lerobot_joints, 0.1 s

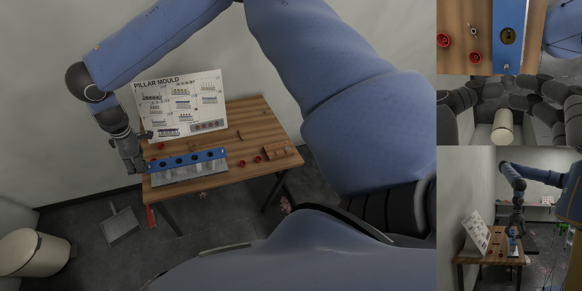R joints 101 10 -111 115 -68 2 22, 583 98 163, 1 0 -100, -99 14 -1, 9, tips 0 -19 159, 15 16 161, -15 8 159. Torso joints 826. Head -22 53. Camera 126 -31 783, 55 -23 -81, -38 -92 0
{"j1.pos": 101.5, "j2.pos": 9.8, "j3.pos": -110.9, "j4.pos": 115.1, "j5.pos": -68.3, "j6.pos": 1.7, "j7.pos": 21.9, "grip.pos": 6, "thumb_x.pos": 0.0, "thumb_y.pos": -18.9, "thumb_z.pos": 159.1, "index_x.pos": 15.2, "index_y.pos": 16.4, "index_z.pos": 160.8, "middle_x.pos": -15.2, "middle_y.pos": 8.4, "middle_z.pos": 158.8, "t1.pos": 826.3, "pan.pos": -22.4, "tilt.pos": 53.4}

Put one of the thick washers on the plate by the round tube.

{"j1.pos": 101.3, "j2.pos": 10.1, "j3.pos": -111.1, "j4.pos": 115.2, "j5.pos": -68.2, "j6.pos": 1.5, "j7.pos": 21.6, "grip.pos": 0, "thumb_x.pos": 0.0, "thumb_y.pos": -15.1, "thumb_z.pos": 157.1, "index_x.pos": 15.2, "index_y.pos": 11.9, "index_z.pos": 159.3, "middle_x.pos": -15.2, "middle_y.pos": 8.8, "middle_z.pos": 158.4, "t1.pos": 826.2, "pan.pos": -22.4, "tilt.pos": 53.4}
